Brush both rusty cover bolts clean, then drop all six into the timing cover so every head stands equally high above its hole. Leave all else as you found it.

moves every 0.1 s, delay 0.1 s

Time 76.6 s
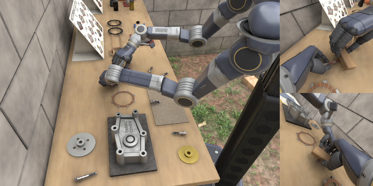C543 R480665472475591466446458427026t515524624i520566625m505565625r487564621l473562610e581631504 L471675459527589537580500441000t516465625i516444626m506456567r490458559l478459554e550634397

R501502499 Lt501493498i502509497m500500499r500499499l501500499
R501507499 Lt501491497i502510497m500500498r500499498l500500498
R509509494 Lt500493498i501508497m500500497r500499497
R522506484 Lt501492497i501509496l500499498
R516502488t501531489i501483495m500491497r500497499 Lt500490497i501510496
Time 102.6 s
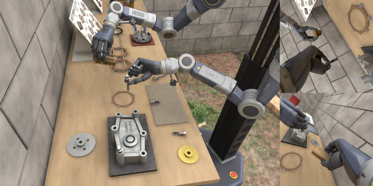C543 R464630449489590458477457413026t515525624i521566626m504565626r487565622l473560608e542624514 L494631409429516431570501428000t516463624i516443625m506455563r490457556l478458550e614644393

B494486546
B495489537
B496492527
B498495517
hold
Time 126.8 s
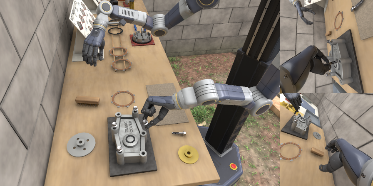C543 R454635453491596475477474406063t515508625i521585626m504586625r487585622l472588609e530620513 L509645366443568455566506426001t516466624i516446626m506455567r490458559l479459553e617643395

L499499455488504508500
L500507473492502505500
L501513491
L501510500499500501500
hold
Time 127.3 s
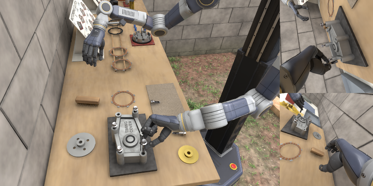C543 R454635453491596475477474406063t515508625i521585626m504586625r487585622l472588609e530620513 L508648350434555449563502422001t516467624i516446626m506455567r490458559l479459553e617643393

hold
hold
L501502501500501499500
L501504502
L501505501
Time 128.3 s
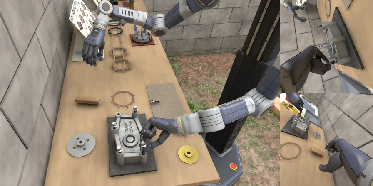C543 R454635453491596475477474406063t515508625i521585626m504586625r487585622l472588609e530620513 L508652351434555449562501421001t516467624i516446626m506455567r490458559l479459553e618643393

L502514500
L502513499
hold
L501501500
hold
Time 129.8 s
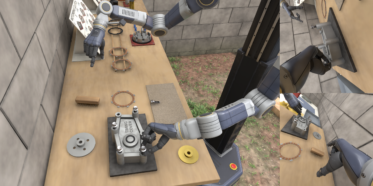C543 R454635453491596475477474406071t515488623i516606624m507544579r490540572l478537565e530620513 L508658351434555449562501421001t516467624i516446626m506455567r490458559l479459553e620643394

Rr500500498l501500498
Rt500503501i499495501r500501495l500500498 Lt501495499i501506498r500500501l500500501
R506500498501499499500t500516502i499484502 Lt500498499i500503499
R512503495501498498500t500517502i499483502 L501500500t500501500i500499500r500500499l500500499
R522507491502497496500t500514501i500486501r500500499e505504501 L501501500t500502500i500498500r500500499l500500499
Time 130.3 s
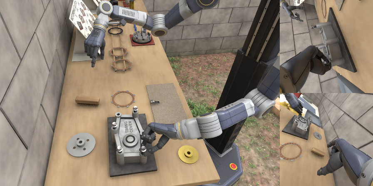C543 R456636452493597476477475406058t515497624i515596625m506544574r490540566l478539560e530620513 L508658351434555449562501421002t516467625i516446626m506455567r490458559l478459554e620643394

R533511487503495493500t500510500i500489500e508506501 Lt500503500i500497500
R539514484503494491500t500511500i500490500 L503495501t500504500i500496500
R542515482504493490500t500512500i500490500 L505489502t500509500i499488500m500500502r500500502l500500502
R543515482504493490500t500510500i500489500 L507477503t499509500i499488500m500502504r500502503l500500503
R543516482504493491500t500509500i500494500 L509466503t499506500i499490500m500501505r500503504l500500503
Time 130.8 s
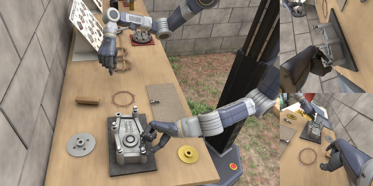C543 R475643445509598482484484403031t515515625i515578626m506544574r490540566l478539560e535625513 L509655351434555449562501421013t516474625i516438626m506455568r490458559l478459554e620643394

R543516482504493491500t500508500i500493500 L509459496t499501500m500501504r500502504l500500503
R543516482504492490500t501503499i501492499e507508494 L509457487t499498500r500500502
R542516482504493490500i500497500e507507494 L512468475m500500502r500500502
R542516482504493490500t500501500i500499500e508508492 L515484465m500500502r500500502l500500501
R543515482504493490500e508509491 L514494468r500500502
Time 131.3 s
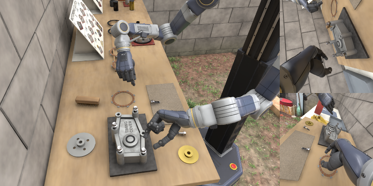C543 R499652436529596492495493400019t515522624i515568626m506544574r490540566l478539560e540631509 L514636344434555449562501421018t515476625i515430626m506457573r490461564l478459557e615642391

R543515482503493490500e509509490 L510498478r500499502l501502502
R539518484503493491500t500501500e509508490 L506499489
R533522486503494493500e509507491 L503499497l501501501
R522522491502496495500
R509518497
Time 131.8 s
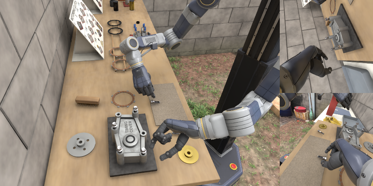C543 R520663427544590503507500400017t515524625i515569626m506544574r490540566l478539560e546635504 L518636336434555449562501421018t515476625i515430626m506457574r490460566l479461559e613641387

R502511500
hold
R500500501500500500500
hold
R501499500
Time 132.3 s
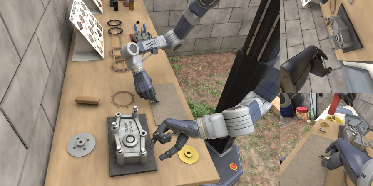C543 R521667427545589504508500400017t515524625i515569626m506544574r490540566l478539560e548637503 L518636336434555449562501421018t515476625i515430626m506457574r490460566l479461559e613641388

hold
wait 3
R501503499
R501507498
R502511496
R502513496
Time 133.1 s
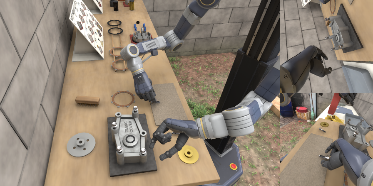C543 R521669426545589504508500400017t515524625i515569626m506544574r490540566l478539560e548637503 L518636336434555449562501421018t515476625i515430626m506457574r490460566l479461559e613641388

R502511497
R501508499
R501504500
R501502501
hold
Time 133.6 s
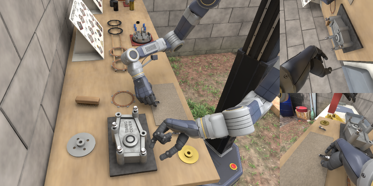C543 R521673425545589504508500400017t516524624i515569626m506544574r490540566l478539560e548637502 L518635336434555449562501421018t515476625i515430626m506457574r490460566l479461559e613641388

Ri500500499
Rt499504500i500494500
R501501501t499505500
hold
Rt499505500i500493500
Rt499505500i500492500
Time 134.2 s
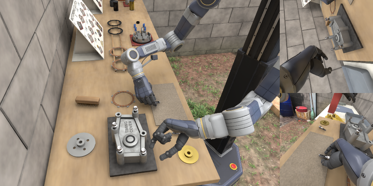C543 R521673425545589503508500400012t516528625i515565626m506544574r490540566l478539560e548637502 L518636336434555449562501421018t515476625i515430626m506457574r490460566l479461559e613641388

R501501501t499505500i500492500
R501501501t499505500i501491499
Rt500505500i502490499
Rt500506500i501493499
Rt500503499i501497499
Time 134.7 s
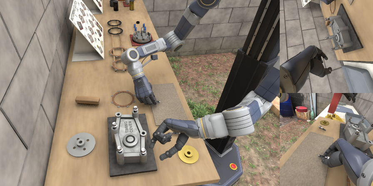C543 R521673425545589503508500400001t516533625i516555626m506544574r490540566l478539560e548637502 L518636336434555449562501421018t515476625i515430626m506457574r490460566l479461559e613641388

Rt500507497i501493497m500500499r500500499l501500499
Rt500511496i502489496m500500497r500500497l501500497
Rt501513495i502488495
R501499500t500513496m500500497r500500497l501500497
R501492500500500501500m500500497r500500497l501501497
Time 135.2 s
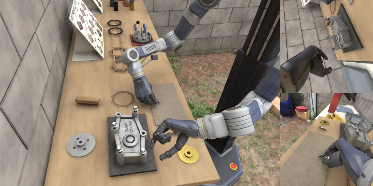C543 R521673425545589504508500400000t516534624i517554626m506544571r490540563l479539557e548637502 L518636336434555449562501421018t515476625i515430626m506457574r490460566l479461559e613641388

R501483499500500502500t500509498i501491497m500500497
R500477493499500507500t501506499i500494499m500500497r500500497l500500498
R499475485499499512500t502506499m500500497r500501498l500501498 L501499501
R499480479498499516500i501493498e490495499
R498487476498500518500m500500499
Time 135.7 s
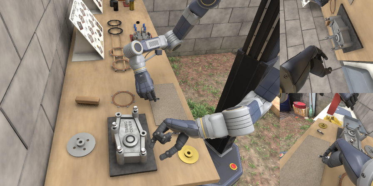C543 R520663419529596502509500400000t515534625i516554626m506544566r490541560l479540553e545636501 L518635336434555449562501421018t515476625i515430626m506457574r490460566l479461559e613640388

R497490476498500518500i501493497
R497490475498499518500i501494498l500500501
R498491475498499518500
R498491476497500518500t501507498
R497491476497500518500t501508498i501492497r500501499
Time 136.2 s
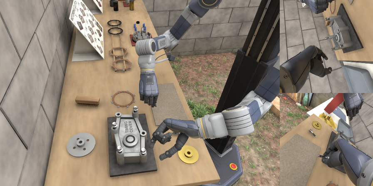C543 R517659406499600499510499401000t516534625i517555626m506544566r490541560l479541554e542635498 L518636336434555449562501421018t515476625i515430626m506457574r490460566l479461559e613640388

R498491476498499518500t501507498i501493497l500500499
R497491476498499519500
R497492475497499519500t501508498i501492498
R498492475497499518500t501509497i501491497m500500499r499500499
R497492476498500518500t501510497i501489497m500501498r499501498l500501499
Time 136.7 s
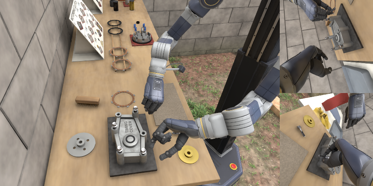C543 R514654392465594494512498401000t516534625i516555626m506544566r490542559l478541553e538634492 L518636336434555449562501421018t515476625i515430626m506457574r490460566l479461559e613640388

R497492476498500518500t501509497i501491496l500501498
R497493476497499518500t502510497i502490496m500501498
R497493476497499518500t501511497i502489496
R497493476498499519500t501512496i502488496r500500499e494496483
R497496477498500518500m500500499e495496483
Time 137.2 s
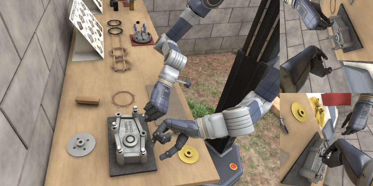C543 R511649378436576490514499401000t516534625i516554626m506545564r489543557l478542551e536632484 L518636336434555449562501421018t515476625i515430626m506457574r490460566l479461559e613640388

R497500479498500517500
R499507487498499512500i502488495
R501513496
R501510501t502510497i502490496
R500503502500500501500t501507498i501494498
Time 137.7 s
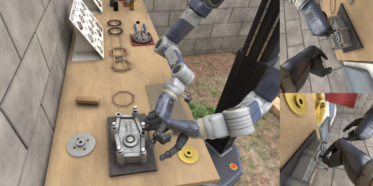C543 R509652370422561488514499401000t516534624i516554626m506545563r490543556l478542551e536632478 L518636336434555449562501421018t515476625i515430626m506457574r490460566l479461559e613641388

Rt501506499i501495499m500499502r500500501l501500501
Rm500499503r500500502l501499502
Ri501493498r500499502
Rt501505498r500499502
hold
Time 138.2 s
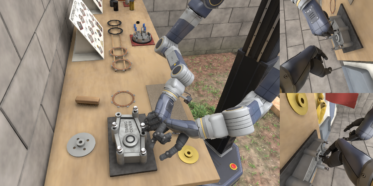C543 R509652371421560488514499401000t516534625i516554626m506544566r490542558l479541553e537633478 L518636336434555449562501421018t515476625i515430626m506457574r490460566l479461559e613641388

R500499501
hold
hold
hold
R502501501498500501500
R504503500496500501500
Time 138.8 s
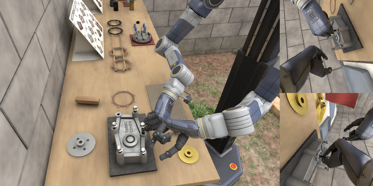C543 R509652371421560488514499401001t516533624i516554626m506544566r490542559l478541553e537633479 L518636336434555449562501421018t515476625i515430626m506457574r490460566l479461559e613641388

R503504500497500501500
R501504500
R501505500
R501506500
R501508501
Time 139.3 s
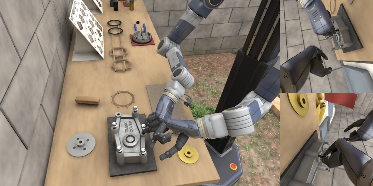C543 R509655370420559486514496401001t516533624i516554626m506544566r490542559l478541553e539635480 L518636336434555449562501421018t515476625i515430626m506457574r490460566l479461559e613641388

R501509501
R501505501
R501501501
hold
hold
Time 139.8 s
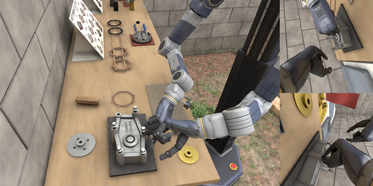C543 R509658370420559486514496401001t516533624i516554626m506544566r490542559l478541553e541635480 L518636336434555449562501421018t515476625i515430626m506457574r490460566l479461559e613641388

Rt500503499i500497499
R500500501t500499500i500499500
Rt500499500i500502500
R501500501t500497500i500503500
Rt500496500i500504500
Rt500492500i499512500m500500502r500500502l500500502
